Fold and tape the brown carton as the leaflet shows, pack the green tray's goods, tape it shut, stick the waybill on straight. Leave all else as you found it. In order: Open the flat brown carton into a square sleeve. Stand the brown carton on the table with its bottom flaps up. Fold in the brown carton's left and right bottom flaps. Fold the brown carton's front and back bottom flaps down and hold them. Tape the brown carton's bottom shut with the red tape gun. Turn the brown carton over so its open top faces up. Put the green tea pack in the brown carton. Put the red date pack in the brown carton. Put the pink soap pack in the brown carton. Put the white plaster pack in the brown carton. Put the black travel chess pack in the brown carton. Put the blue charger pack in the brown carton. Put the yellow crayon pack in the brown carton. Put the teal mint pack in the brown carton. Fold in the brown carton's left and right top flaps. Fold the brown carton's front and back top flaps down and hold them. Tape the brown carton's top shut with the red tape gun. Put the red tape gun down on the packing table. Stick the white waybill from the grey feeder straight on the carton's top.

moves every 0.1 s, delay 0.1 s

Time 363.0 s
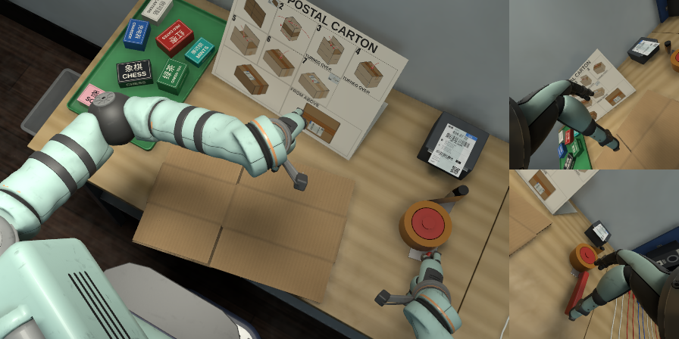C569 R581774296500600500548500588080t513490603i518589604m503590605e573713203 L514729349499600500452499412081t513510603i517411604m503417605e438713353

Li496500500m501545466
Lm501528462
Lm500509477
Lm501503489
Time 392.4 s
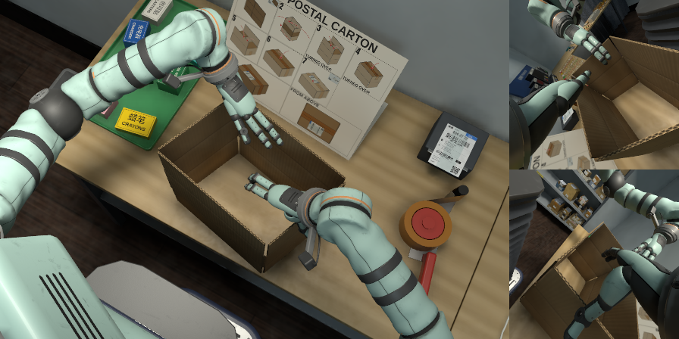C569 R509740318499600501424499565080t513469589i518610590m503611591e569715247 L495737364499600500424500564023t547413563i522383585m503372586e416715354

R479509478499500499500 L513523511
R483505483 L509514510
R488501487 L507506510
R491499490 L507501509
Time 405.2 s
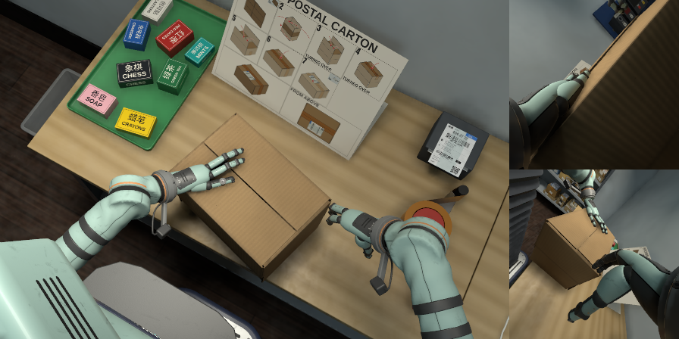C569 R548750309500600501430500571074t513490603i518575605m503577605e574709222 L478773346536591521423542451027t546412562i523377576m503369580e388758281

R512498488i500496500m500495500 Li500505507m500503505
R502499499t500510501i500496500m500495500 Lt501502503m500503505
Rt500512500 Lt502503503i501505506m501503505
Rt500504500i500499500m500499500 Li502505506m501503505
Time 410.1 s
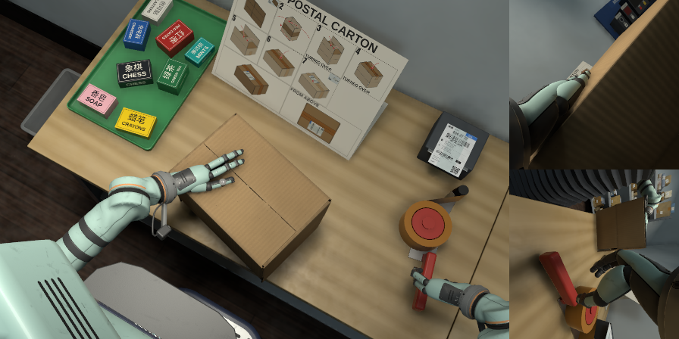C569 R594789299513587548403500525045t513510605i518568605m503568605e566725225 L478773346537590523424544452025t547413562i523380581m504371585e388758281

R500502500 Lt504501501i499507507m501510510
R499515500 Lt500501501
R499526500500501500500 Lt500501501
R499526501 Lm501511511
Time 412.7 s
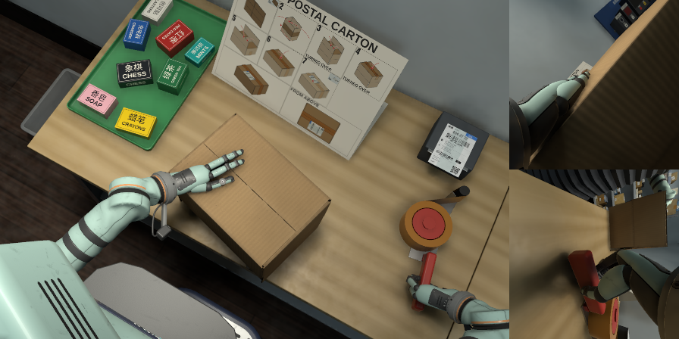C569 R594805299513587548403500526016t513524604i516553605m503552605e562730236 L478773346537590523424544452024t544413562i523380581m504371585e388758281

Lt498499500i500507506m502509509
hold
Li500506505
Li500506507
Lt497500501i500506506
Li500507507
R499495498 Li500507507m502510510
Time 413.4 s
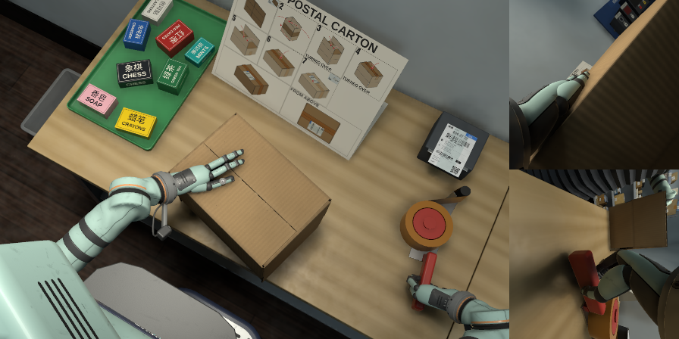C569 R594805299513587548403500526016t513524604i516553605m503552605e562730236 L478773346537590523424544452024t543412562i522380580m504370585e388758280

R495479486499499501500 Li500507508
R491464474498499502500 Lt499500501
R488456469498499502500
R488452471498499503500
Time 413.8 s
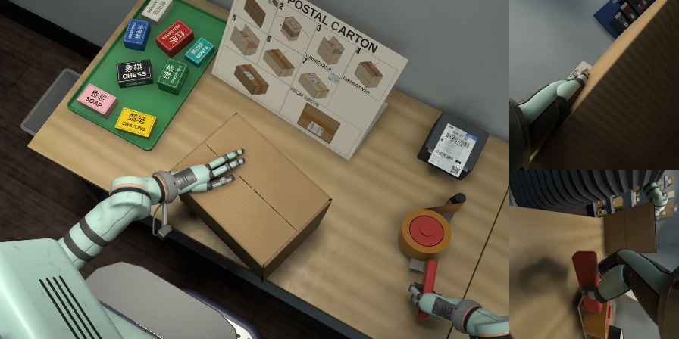C569 R591792289512588546403500525016t511524604i516553605m503553606e565725217 L478773346537590523424544452024t543412562i522379581m504370585e388758280

R491452481498500504500t504526490i501481493m501489495e504479467 Lt498500501i500508508
R496454494498500503500
R503455513498500503500 Lt498500501i500508509m502511510
R509457529498501503500 Lt498500501
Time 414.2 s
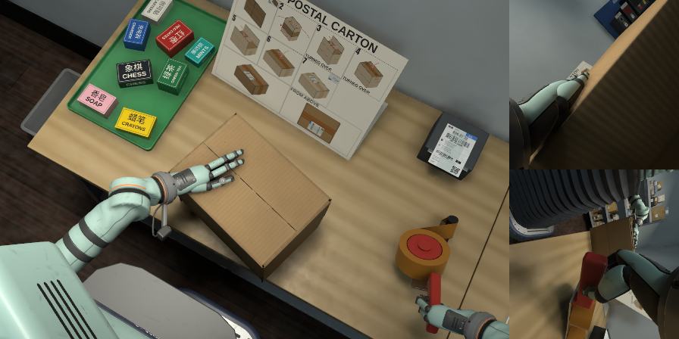C569 R590773286509590542403497525016t510524604i517552605m504554606e568716209 L478773345537590523424544452024t542412562i522380581m504371585e388758280

R512461538498501503500 Li500507508
R513465541498501503500t506526490i500482493m499488494
R514469544498501502500
R515473546498501502500
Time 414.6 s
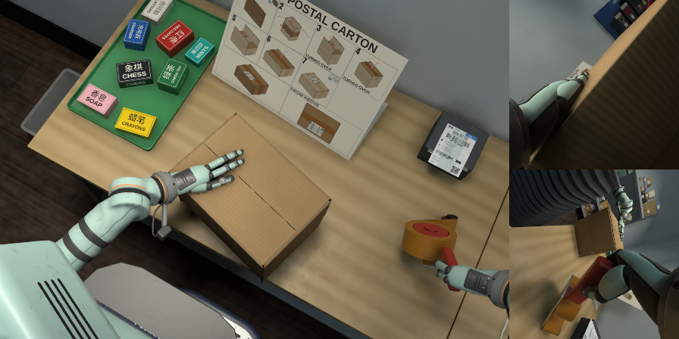C569 R595758303505592538404494527016t512524604i519551605m503554606e574710226 L478773346537590523424544452024t542412562i522379581m504371585e388758280

R516477547498502502500 Lm502511510
R516479546498502501500 Li501508508
R512473538498501500500
R507469527 Lm502511511
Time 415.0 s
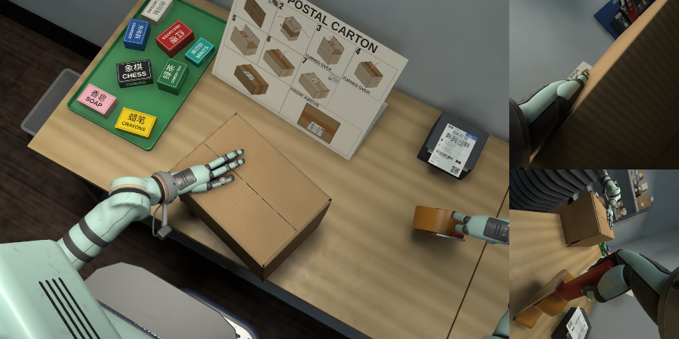C569 R602749322503594534405493529016t514523604i520551606m503554606e573701252 L478773346537590523424544452024t542412562i523379582m504371585e388758280

R503479514500501499500 Li501507507m502512511
Li500507507
Lm502511511
R499497499501500500500 Li500506506
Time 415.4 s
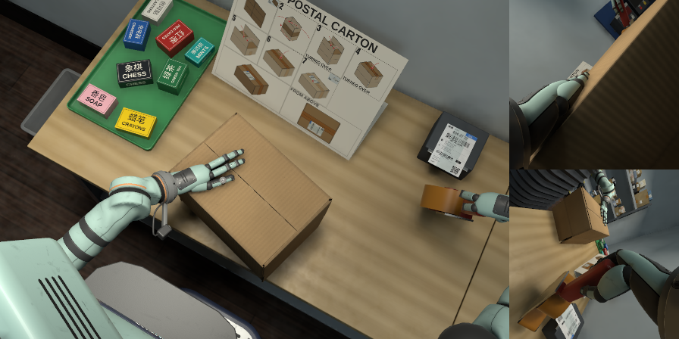C569 R603744326504594534405493530016t514523605i520551606m503553606e573697257 L478773346537590523424544452024t542412562i523379581m504371585e388758280

R495494499501501501500
R481482497499504503500
R467469494498506505500 Li500507507
R460463491498507506500e506509461
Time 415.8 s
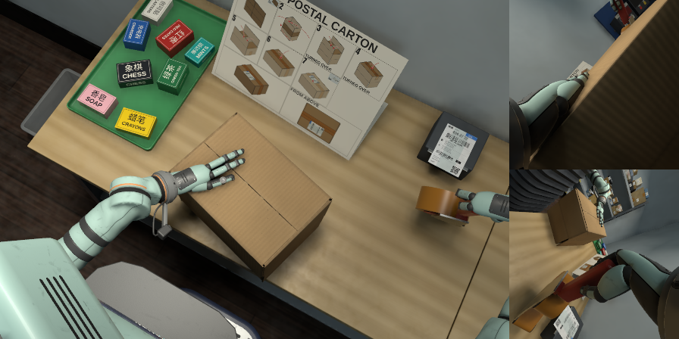C569 R596738324502595532407490535016t514523605i520551606m503553606e575699247 L478773346537590523424544452024t542412562i523379581m504371585e388758280

R458462490497507506500
R459463491497507507500
R460464492498507508500
R460464492498508507500 Lm502512511
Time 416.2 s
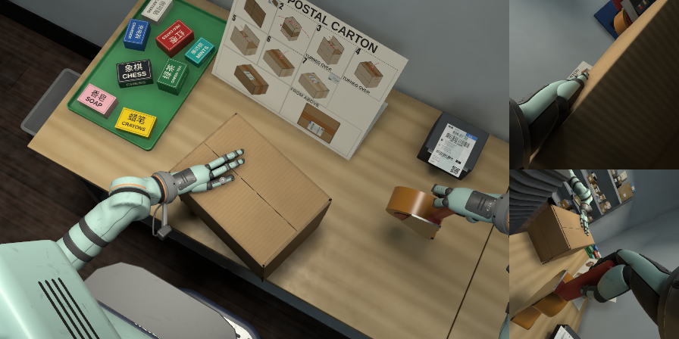C569 R578722320497596528413484546016t514523605i520551606m503553606e577701235 L478773346537590523424544452024t542412562i522379581m504371585e388758281

R460464492497508507500
R460464492497507507500
R460464492497507507500m501488494 Lt498500500
R460465492497507508500
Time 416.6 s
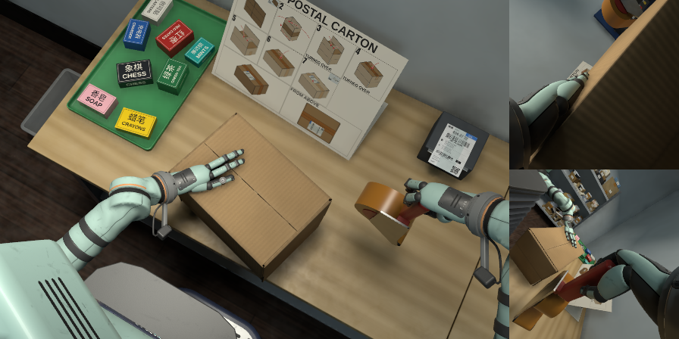C569 R561708315492597523420479557016t514523605i520551606m502553606e577700230 L478773346537590523424544452024t542412562i522379581m504371585e388758281

R460464493498507508500e500501502
R461464494498507507500e500501506 Lt500500501
R461466496497507507500
R461470504498506506500
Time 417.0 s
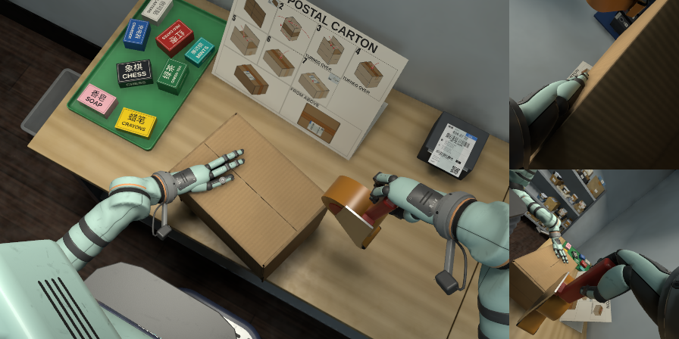C569 R544693312485597520430475566016t514523605i520551606m502553605e577699232 L478773346537590523424544452023t542411562i523379581m504371585e388758281

R462475513499504505500 Lt498500501
R462480522500502504500
R463483530 Lm502512511
R464486535502500502500
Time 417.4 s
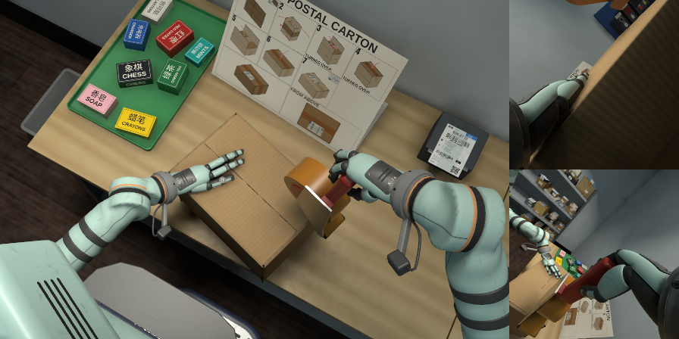C569 R528685320481596519433473570016t515523605i520552606m502553605e576695247 L478773346537590523424544452023t541411562i522379581m504371585e388758280

R463488537
R462490537
R461492536501500500500
R460496535500500499500t501527490i496481492m502488494e479494543
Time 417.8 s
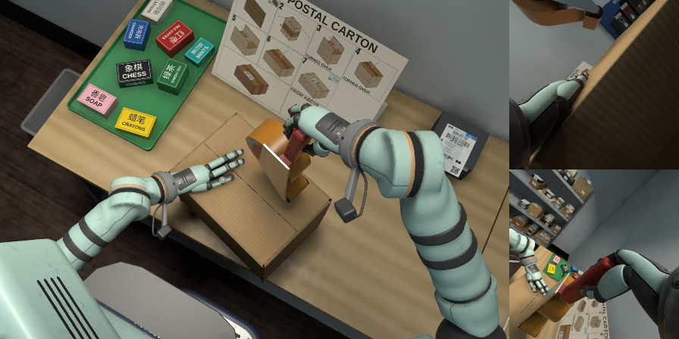C569 R511681335480596519434472569016t515523605i520552606m502553605e570691266 L478773346537590523424544452023t541411562i522380581m504371585e388758280

R459500535499500498500
R458502534498500497500
R457503533498500497500i501483493m500490495
R457503533498500497500
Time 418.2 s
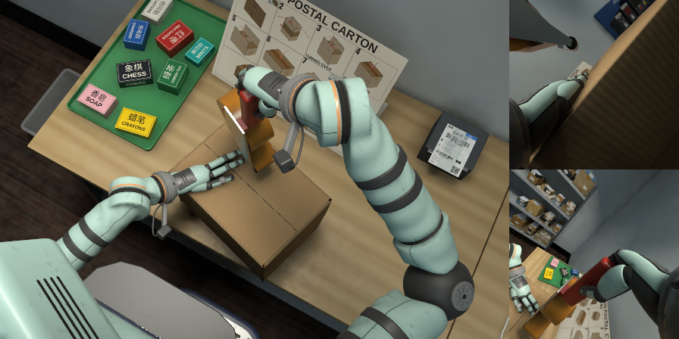C569 R493683349484598515432478570016t515523605i514552605m504551604e558686284 L478773346537590523424544452023t541411562i523380581m504371585e388758280

R458503533498501496500t499528489m500492496
R458504532498501496500
R460506531498500497500
R465510529498500497500 Lm501512512
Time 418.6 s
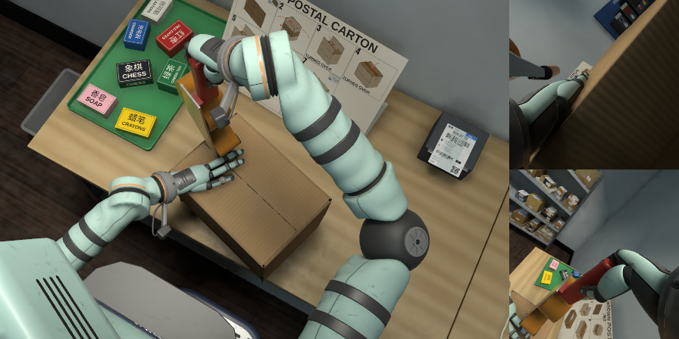C569 R475686362489599510432485571016t514523605i516552606m504551604e542680297 L478773346537590523424544452023t541411562i523380581m504371585e388758280

R470515527498500497500
R474520524499500498500
R478523522500500498500 Lm501512511
R480525521499500498500 Lm501511511
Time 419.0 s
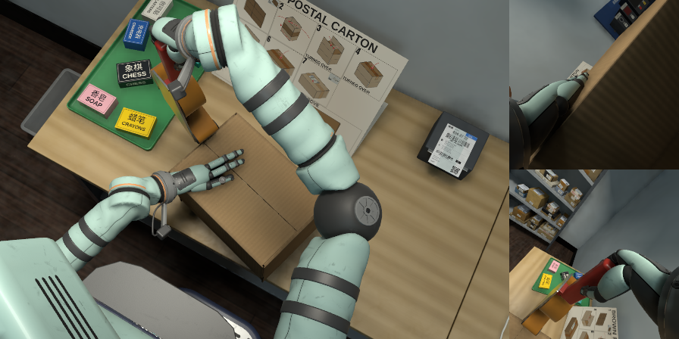C569 R462694372493600507431490572016t513523605i516552606m504552605e528680303 L478773346537590523424544452024t541411562i523379581m504371586e388758280

R483523518
R490513511500500499500 Lm501512511
hold
Li499507507
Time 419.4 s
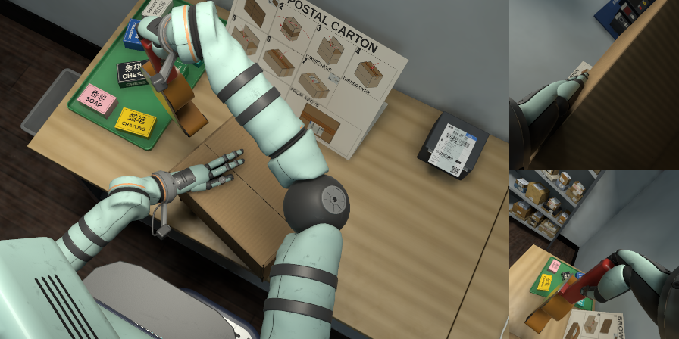C569 R457701377495600505431492572016t513523605i516552606m504552605e520682305 L478773346537590523424544452024t541411562i523379581m504371585e388758280

hold
Rt500527490i501482493 Lm500512511
Li499507507
hold
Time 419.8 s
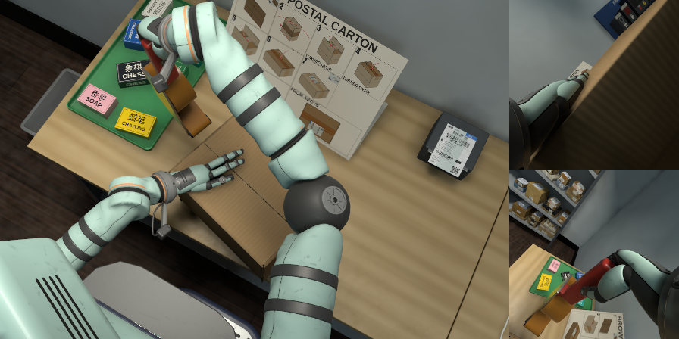C569 R458701377495600506431492572016t512523605i517552606m504552605e520682305 L478773346537590523424544452023t541411562i523380581m504371585e388758281

R500497499
hold
Lt499500500
hold
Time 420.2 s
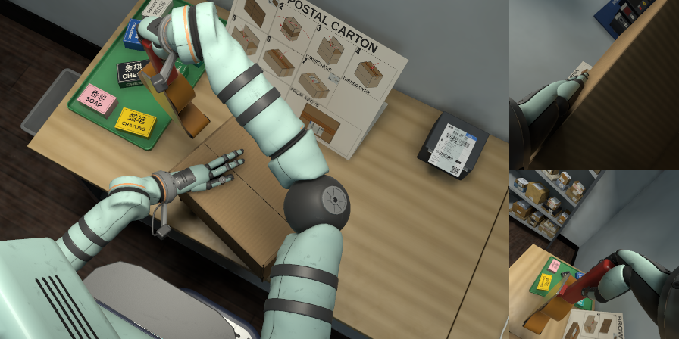C569 R458701377495600506431492572016t511523605i518551606m504552605e521682305 L478773346537590523424544452023t541411562i523379581m504371585e388758281

Li499507507
R501505496500501501500t503528489 Lt499500501
R502518492499501502500
R504522490497501501500
